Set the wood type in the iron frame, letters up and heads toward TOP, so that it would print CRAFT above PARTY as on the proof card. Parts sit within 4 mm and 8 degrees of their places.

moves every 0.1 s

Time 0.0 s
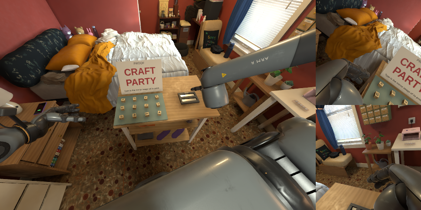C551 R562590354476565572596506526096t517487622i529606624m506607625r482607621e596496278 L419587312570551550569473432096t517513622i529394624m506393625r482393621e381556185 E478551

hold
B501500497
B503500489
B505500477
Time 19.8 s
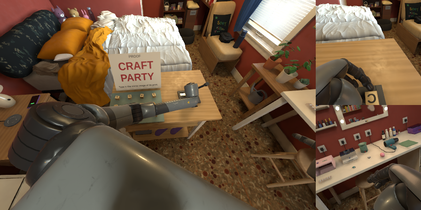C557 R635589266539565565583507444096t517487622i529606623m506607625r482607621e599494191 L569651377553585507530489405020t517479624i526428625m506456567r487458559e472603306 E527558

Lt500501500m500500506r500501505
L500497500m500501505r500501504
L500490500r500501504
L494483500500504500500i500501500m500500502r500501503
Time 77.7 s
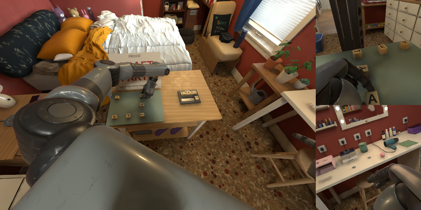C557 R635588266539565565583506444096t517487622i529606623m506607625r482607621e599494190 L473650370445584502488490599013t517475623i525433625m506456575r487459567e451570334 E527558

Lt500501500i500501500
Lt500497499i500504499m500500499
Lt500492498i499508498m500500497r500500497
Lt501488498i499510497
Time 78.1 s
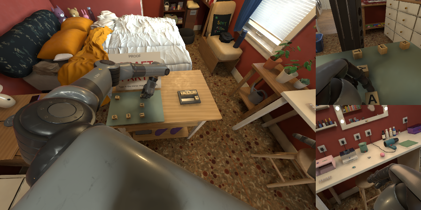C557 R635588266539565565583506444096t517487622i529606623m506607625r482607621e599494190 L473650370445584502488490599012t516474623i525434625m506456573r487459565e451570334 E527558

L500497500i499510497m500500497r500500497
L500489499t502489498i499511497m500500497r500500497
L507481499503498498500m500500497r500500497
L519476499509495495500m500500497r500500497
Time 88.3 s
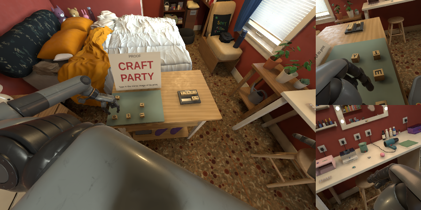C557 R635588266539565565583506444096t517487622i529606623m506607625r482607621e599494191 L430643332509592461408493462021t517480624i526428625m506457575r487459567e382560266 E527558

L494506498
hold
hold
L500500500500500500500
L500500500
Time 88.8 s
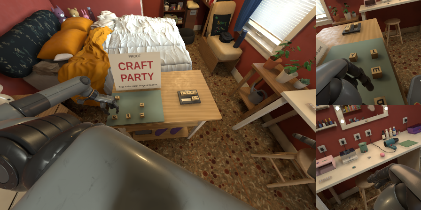C557 R635588266539565565583507444096t517487622i529606623m506607625r482607621e599494191 L429644331509591461407494464021t517480624i526428625m506457575r487459567e382562266 E527558

Lt499501500i500499500
L501505498
L502510495500501500500
L502512493i500499500
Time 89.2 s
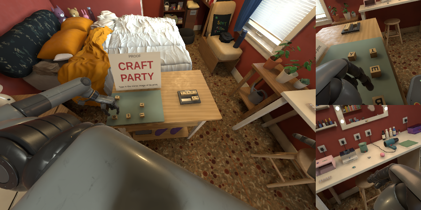C557 R635588266539565565583506444096t517487622i529606623m506607625r482607621e599494191 L430646330509591460407494465022t517480624i526427625m506457575r487459567e383563266 E527558

L502511494
L501509495500500499500
L501507497
L500503498
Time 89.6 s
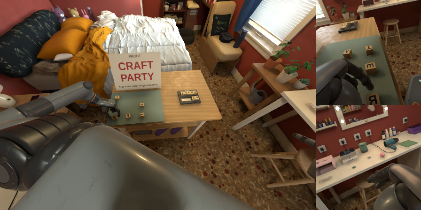C557 R635588266539565565583506444096t517487622i529606623m506607625r482607621e599494191 L430650328509591460407494465022t516480624i526427625m506457575r487459567e383565266 E527558

hold
hold
L500500500
Lt500497500i500502500
Lt500495500i499504500
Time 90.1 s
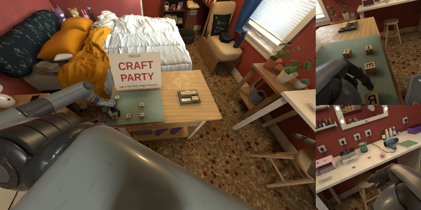C557 R635588266539565565583506444096t517487622i529606623m506607625r482607621e599494191 L430650328509591460407494465020t516479624i526427625m506457575r487459567e383565265 E527558

hold
Lt500496500i499504500
Lt500496500i499504500
Lt500496500i499504500
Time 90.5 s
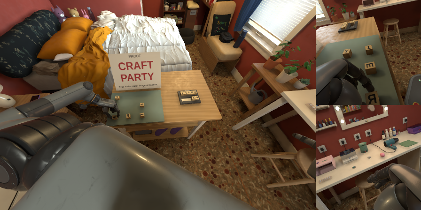C557 R635588266539565565583506444096t517487622i529606623m506607625r482607621e599494191 L430650328509591460407494465014t517475624i525432625m506457575r487459567e383565265 E527558

Lt500496500i499505500
Lt501498499i500503499
Lt501494498i500506498m500500498r500500498
Lt501489497i499510497m500500497r500500497
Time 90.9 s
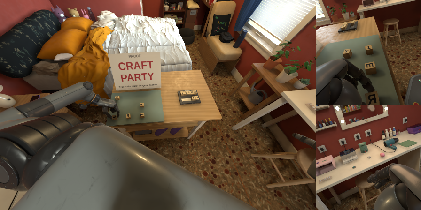C557 R635588266539565565583506444096t517487622i529606623m506607625r482607621e599494191 L430650328509591460407494465012t517473623i525434625m506457574r487459566e383565265 E527558

L500499500i499510497m500500497
L500493500i499511497m500500497r500500497e498492501
L502486501500500501500t502489498m500500497r500500497e497489500
L513480504500499503500t503489498m500500497e497487502
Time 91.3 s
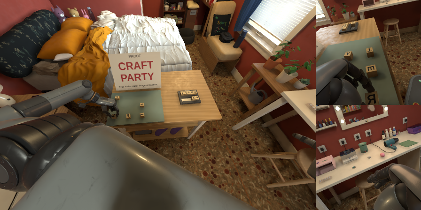C557 R635588266539565565583506444096t517487622i529606623m506607625r482607621e599494191 L431646328508591460407493465011t515473623i525434624m506457570r487459562e383562265 E527558

L526479507500498504500m500500497r500500497e498488507
L538482511501496505500e499486516
L547486514501495506500m500500497r500499497
L551489515501493507500
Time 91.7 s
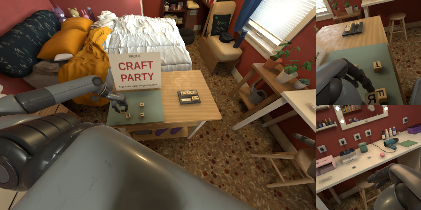C557 R635588266539565565583506444096t517487622i529606623m506607625r482607621e599494191 L448639333503592462410486459011t516473623i525434625m506456566r487459559e382557272 E527558

L551492515501492506500
L551494514500491504500m500499498r500499498
L551495514500489503500
L551497515501488503500
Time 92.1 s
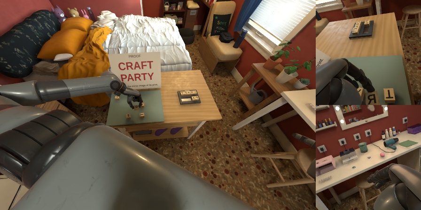C557 R635588266539565565582506444096t517487622i529606623m506607625r482607621e599494191 L470637339501592462418479446011t516473623i525434625m506456564r486458556e386554288 E527558

L552498515501487502500
L552498515501485501500
L552499515501484500500
L552500515501483499500
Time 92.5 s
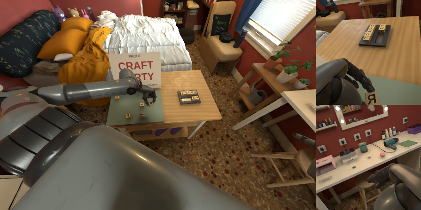C557 R635588266539565565583506444096t517487622i529606623m506607625r482607621e599494191 L492636346508593463432478430011t516473623i525434625m506455564r486458556e394567298 E527558

L552500515502482498500
L552501514502481497500
L551502513503479497500
L551502513504478496500
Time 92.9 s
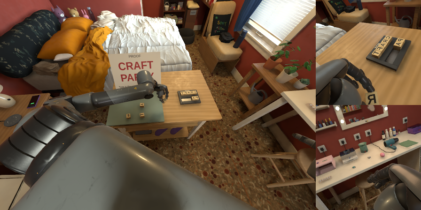C557 R635588266539565565583506444096t517487622i529606623m506607625r482607621e599494191 L514637352522593471455483412011t516473623i525434625m506455564r486458556e409586303 E527558

L551503513505477496500
L551505512505475495500
L551505511507474495500
L551506510509473495500
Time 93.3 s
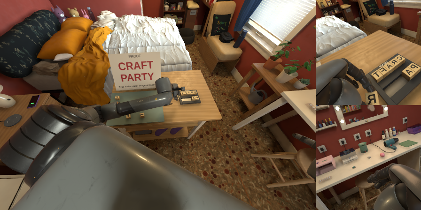C557 R635588266539565565582506444096t517487622i529606623m506607625r482607621e599494191 L536638358536593489489493401011t516473623i525434625m506455564r486458556e430602303 E527558

L551507510510472496500
L546509508510474497500e560516494
L540510506509478497500e552508496
L528511503507484498500
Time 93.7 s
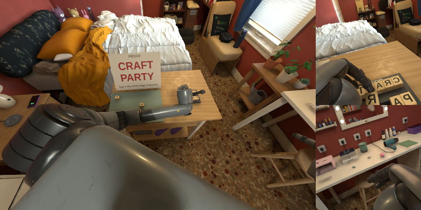C557 R635588266539565565582506444096t517487622i529606623m506607625r482607621e599494191 L554642362540590515523505403011t516473623i525434625m506455564r486458556e454609300 E527558

L517510501505490499500
L507506500503495500500
L502502500
hold
hold
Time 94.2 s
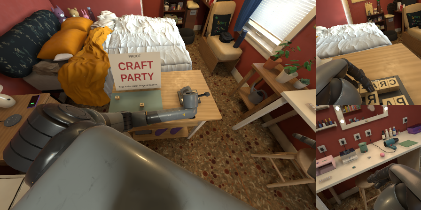C557 R635588266539565565583506444096t517487622i529606623m506607625r482607621e599494191 L557644362539590521530509405011t516473623i525434625m506455564r486458556e461610299 E527558

L500500500
hold
L500501500
L501503500
L501505500499499500500
L502506500
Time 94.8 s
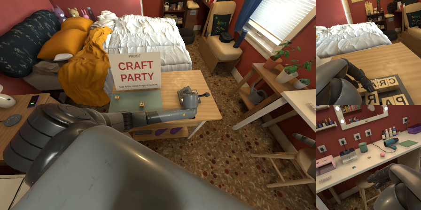C557 R635588266539565565583506444096t517487622i529606623m506607625r482607621e599494191 L557645363539590520530508405011t516473623i525434625m506455564r486458556e461610299 E527558

L502506500
L501505499
L501505499499500500500
L500505500
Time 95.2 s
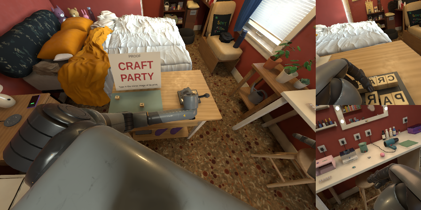C557 R635588266539565565583506444096t517487622i529606623m506607625r482607621e599494191 L558648362539590520531508405011t516473623i525434625m506455564r486458556e462610298 E527558

L500504500t504489497
L500502498
L501501498499500500500
L501502500497500500500
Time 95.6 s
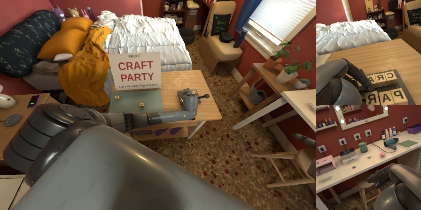C557 R635588266539565565583506444096t517487622i529606623m506607625r482607621e599494191 L558649362539590519531507405011t517472623i525434625m506455564r486458556e463610298 E527558

L501503502494500500500
L501503503491500499500
L502503503491500499500
L501503502494500500500
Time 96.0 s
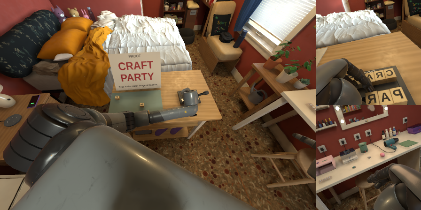C557 R635588266539565565583506444096t517487622i529606623m506607625r482607621e599494191 L558651363539591509531496405011t517472623i525434625m506455564r486458556e464609299 E527558

L501502501
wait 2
Lt501493499i499508498
Lt501498500i500502500
Lt500501500i500499500
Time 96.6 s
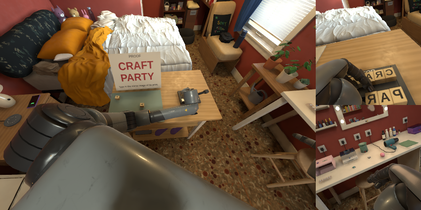C557 R635588266539565565583506444096t517487622i529606623m506607625r482607621e599494191 L559651363539592507531494405013t516474623i525433625m506455564r486458556e465609299 E527558

Lt500501500i500499500
Lt500502500i500498500
Lt500503500i500498500
Lt500504500i500497500
Lt500505500
Lt500505500
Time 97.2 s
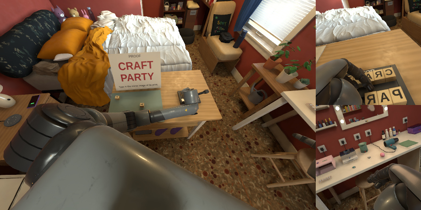C557 R635588266539565565583506444096t517487622i529606623m506607625r482607621e599494191 L559651363539592507531494405017t517476623i526430625m506455564r486458556e465609299 E527558

hold
L500499500
L500492500
L498484500500502499500t500499500m500500502r500501502
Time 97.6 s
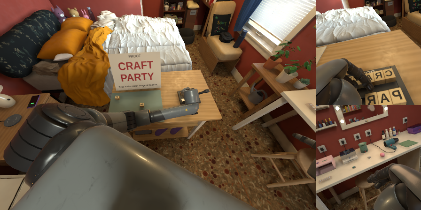C557 R635588266539565565583506444096t517487622i529606623m506607625r482607621e599494191 L559649363539592507530494405021t516480623i526429625m506455564r486458556e465609299 E527558

L492481499500511499500m500501505r500501505e480498507
L486482496500522500500m500501507r500500506e465496510
L481486495500529500500i500499500m500501507r500501506e457494511
L479490494500532499500t500500501m500500506r500501505e454490511
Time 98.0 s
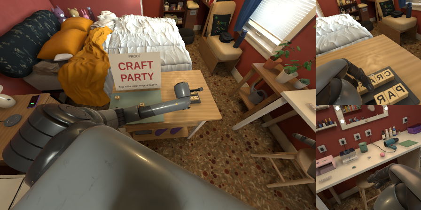C557 R635588266539565565583507444096t517487622i529606623m506607625r482607621e599494191 L553642361540592494498494400019t517479623i526429625m506457572r487459563e453608303 E527558

L480493494500533498500r500501504e455485514
L481494494499534499500e459479517
L481495494499534499500e464473520
L481495494499534499500e469469521
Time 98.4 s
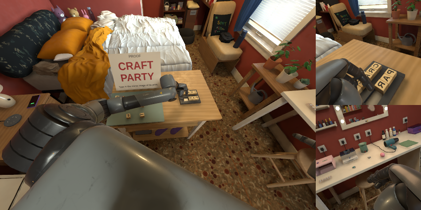C557 R635588266539565565583507444096t517487622i529606623m506607625r482607621e599494191 L544640357533591475451494413020t517479624i526428625m506457574r487460566e435599310 E527558

L481497494499534499500
L482497493499534499500
L482497494499533500500
L482497494499533500500
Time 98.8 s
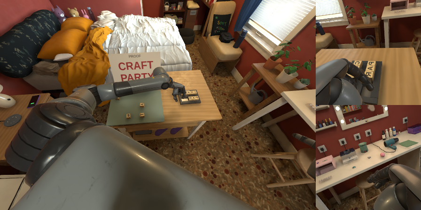C557 R635588266539565565583506444096t517487622i529606623m506607625r482607621e599494191 L537639354519591462419493442020t517479624i526428625m506457574r487460566e428586318 E527558

L483497493499533500500
L483497492499534499500
L484497491498534499500
L484498491498534500500
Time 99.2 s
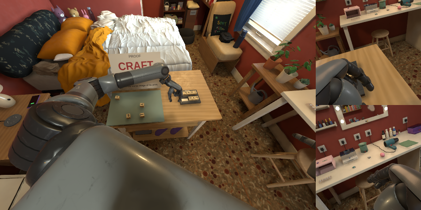C557 R635588266539565565583506444096t517487622i529606623m506607625r482607621e599494191 L528638350497590456400494494020t517479624i526428625m506457574r487459566e431581323 E527558

L483498490499534501500
L483499489499534501500
L483499489499534501500
L483499489499535501500
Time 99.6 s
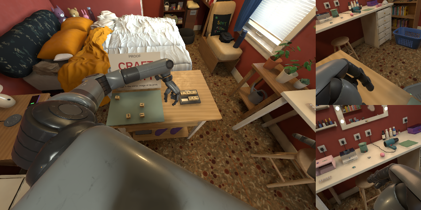C557 R635588266539565565583506444096t517487622i529606623m506607625r482607621e599494191 L521637346478590461407493536020t517479624i526428625m506457574r487459566e439580327 E527558

L482499489499535501500
L482500488499534501500
L481500487500534502500
L481500487500534502500
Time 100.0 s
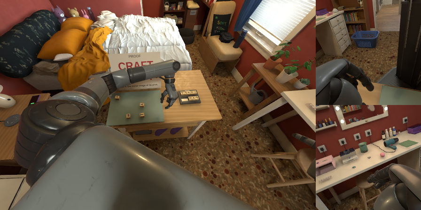C557 R635588266539565565583506444096t517487622i529606623m506607625r482607621e599494191 L511637341459589479441493581020t517479624i526428625m506457574r487459566e445579329 E527558

L481500487500534501500e507489507
L480501487500534501500e505479511
L479501487500534502500e504473513
L479501486500534502500e504471512
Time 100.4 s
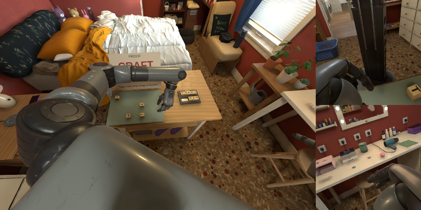C557 R635588266539565565583506444096t517487622i529606623m506607625r482607621e599494191 L503637336453588501488492599020t517479624i526428625m506457574r487459566e447571333 E527558

L478501486500534501500e502473510
L477501487500534501500e500478507
L477502487500533501500e501479506
L477502487500533501500e500480505
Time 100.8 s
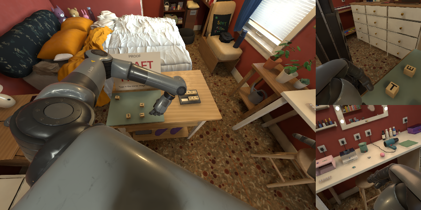C557 R635588266539565565583506444096t517487622i529606623m506607625r482607621e599494191 L493638331459588524537492593020t517479624i526428625m506457574r487459566e447561336 E527558

L477502487501533501500e497484503
L476503487501533501500e497485502
L476504488501533501500e494488501
L476505488500532501500e491492500
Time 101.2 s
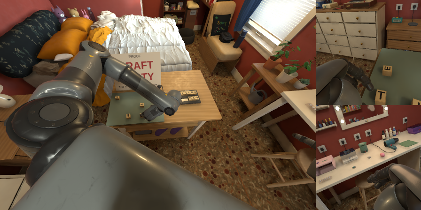C557 R635589266539565565583507444096t517487622i529606623m506607625r482607621e599494191 L484640327475587542577491563020t517479624i526428625m506457574r487459566e445554337 E527558

L478506489500530500500
L481507491501526500500
L486508494501518500500
L491508496500511500500
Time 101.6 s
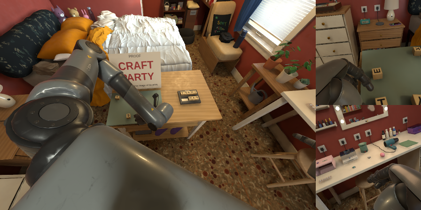C557 R635588266539565565583506444096t517487622i529606623m506607625r482607621e599494191 L477643324490587549594491534020t517479624i526428625m506457574r487459566e441553337 E527558

L496505498500506500500
hold
hold
L500500500i500501500
L500505504500498501500t500502500i500499500
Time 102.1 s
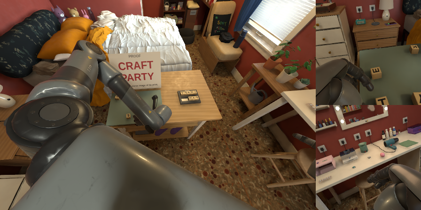C557 R635588266539565565583506444096t517487622i529606623m506607625r482607621e599494191 L476644324492587549595491531020t517479624i526428625m506457574r487459566e440554336 E527558

L499510508
L499513510500498500500i500498500
L499512509
L499510506
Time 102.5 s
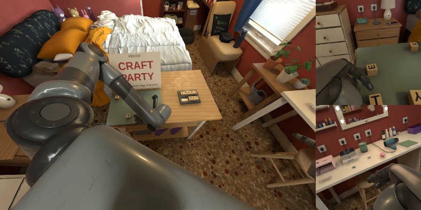C557 R635588266539565565583507444096t517487622i529606623m506607625r482607621e599494191 L476648327490587549594492533022t516480624i526427625m506457574r487459566e441556336 E527558

L499507504
hold
hold
hold
Lt500493500i499505500
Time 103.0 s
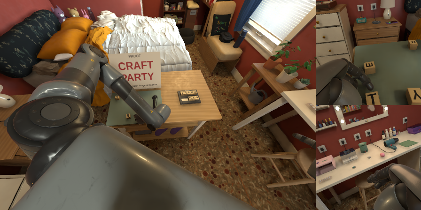C557 R635588266539565565583506444096t517487622i529606623m506607625r482607621e599494191 L476650328490587549594492533022t516480624i526426625m506457574r487459566e441557336 E527558

hold
Li499505500
Lt500495500i499505500
Lt500495500i499505500
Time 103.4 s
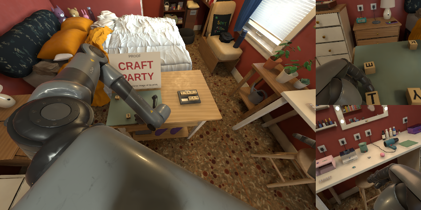C557 R635588266539565565583506444096t517487622i529606623m506607625r482607621e599494191 L476650329490587549594492533012t516473624i525432625m506457574r487459566e441557336 E527558

Lt501499499i500502499
Lt501495498i500506498m500500499
Lt501490497i499510497m500500497r500500497
Lt501488497i499511497
Lm500500497r500500497
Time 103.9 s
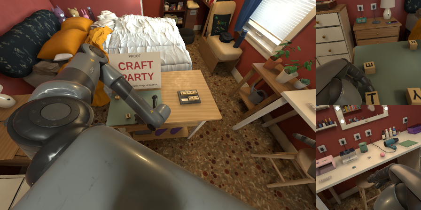C557 R635588266539565565583506444096t517487622i529606623m506607625r482607621e599494191 L476650329490587549594492533011t516472623i525434625m506456572r487459564e441556336 E527558

L500496500i499511497m500500497r500500497
L500488500m500500497
L504483502500494498500t503489497m500500497r500500497
L510482504499484495500
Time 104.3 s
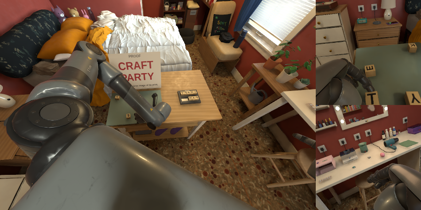C557 R635588266539565565583506444096t517487622i529606623m506607625r482607621e599494191 L476647329490587549594491534010t515472623i525434625m506456569r487459561e439554336 E527558

L515484507498476493500m500500497r500500497
L518487509499472492500
L520490510500470491500
L520493509501469491500m500499498r500499498
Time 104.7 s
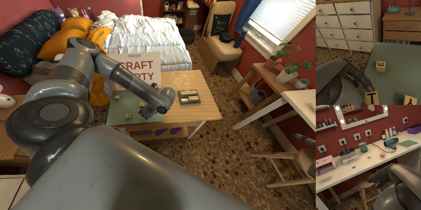C557 R635588266539565565583507444096t517487622i529606623m506607625r482607621e599494191 L483640332482589542570481569010t516472623i525434625m506456566r487459558e437551336 E527558

L520494509502468491500
L520495509503468492500
L520496510503468493500t503489498m500499499r500498499e499497500
L520497510504468494500e500498500
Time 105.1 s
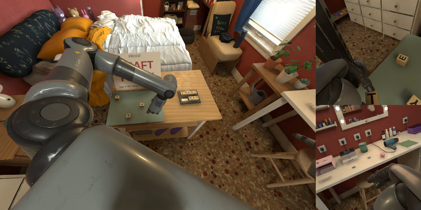C557 R635588266539565565583506444096t517487622i529606623m506607625r482607621e599494191 L492638335474590535527472592011t516472623i525434625m506455564r487458556e437550336 E527558

L520497510504469495500e500500500
L520498510504468496500e500501500
L520498511504468497500e503500501
L519498511504468498500
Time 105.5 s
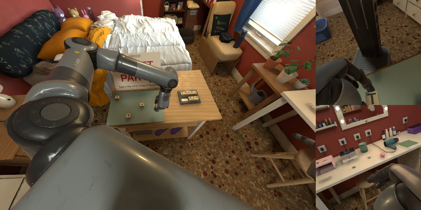C557 R635588266539565565583506444096t517487622i529606623m506607625r482607621e599494191 L500637340464590526480466592011t516472623i525434625m506455564r486457556e438550336 E527558

L519499510504468499500
L519499510504468499500
L519499511503468499500
L518499511502468499500
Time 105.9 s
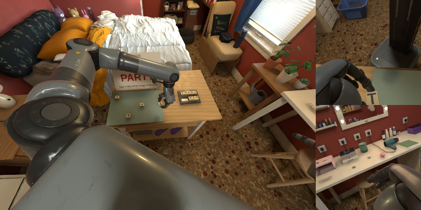C557 R635588266539565565583506444096t517487622i529606623m506607625r482607621e599494191 L508637344456589511440462570011t516472623i525434625m506455564r486457556e439552336 E527558

L518500511501468500500
L517500512501468500500e503499501
L517500512501467499500
L517500511500467499500
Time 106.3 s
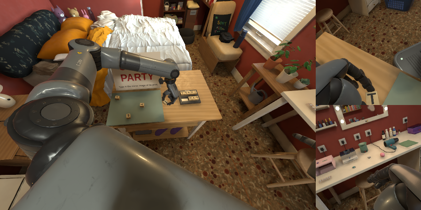C557 R635588266539565565583506444096t517487622i529606623m506607625r482607621e599494191 L516636348456589491414461533011t516472623i525434625m506455564r486457556e440552336 E527558

L516501510499467499500
L515501510499468498500
L515501510499468497500
L515501510499467496500
